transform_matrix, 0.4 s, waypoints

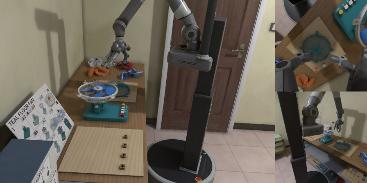R 513 133 254, 0 1 -100, 39 92 1, 48, tips 0 -37 158, 30 125 157, 0 35 161, -30 124 157. Base. Camera -200 1603 805, 32 -85 -42, -92 -38 6
matrix: -0.920 0.392 -0.002 0.513 0.392 0.920 0.012 0.133 0.006 0.010 -1.000 0.254; gripper: 0.048; thumb: 0.000 -0.037 0.158; index: 0.030 0.125 0.157; middle: 0.000 0.035 0.161; ring: -0.030 0.124 0.157
base: 0.000 0.000 0.000

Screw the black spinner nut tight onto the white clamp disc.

matrix: -0.978 0.210 0.009 0.618 0.211 0.977 0.045 0.152 0.001 0.046 -0.999 0.157; thumb: 0.000 -0.037 0.159; middle: 0.000 0.035 0.160; ring: -0.030 0.125 0.157
